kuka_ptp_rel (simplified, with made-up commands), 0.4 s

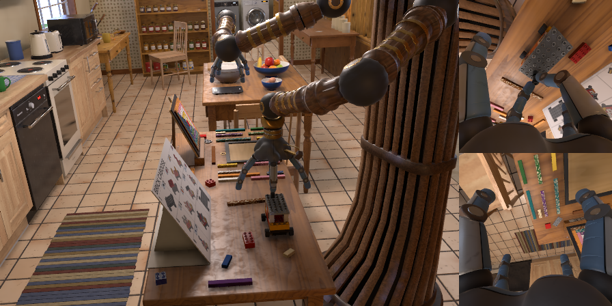R joints 29 66 79 95 -66 -102 -130, 259 -852 1074, 0 0 -100, 98 18 0, 195, tips 0 -110 179, 109 0 179, 0 109 179, -109 0 179. L joints 29 77 -118 114 65 -70 -24, 501 30 904, 0 0 -100, 44 90 0, 10, tips 0 14 179, 116 0 177, 0 -16 178, -116 0 177. Torso joints 483. Base. Camera 1150 1199 1598, -36 -85 -39, -91 41 -4

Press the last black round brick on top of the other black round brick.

L: PTP_REL {A1 0.00, A2 -0.23, A3 -0.20, A4 -0.34, A5 -0.21, A6 0.20, A7 -0.18}
L: GRIP(0.0)
